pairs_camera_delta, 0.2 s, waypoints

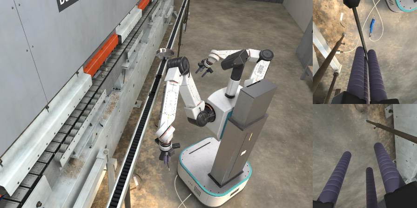R 386 -275 2055, -32 45 83, -94 -8 -32, 56. L 55 322 1321, 5 76 65, 98 -16 10, 11. Camera 1837, 4 -77 -64

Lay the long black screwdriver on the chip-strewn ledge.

R: position x=-1 y=+6 z=+5 rotation rx=+0.1 ry=+0.0 rz=+0.3 | L: position x=+1 y=+7 z=+5 rotation rx=+0.2 ry=+0.0 rz=+0.0 grip=-11
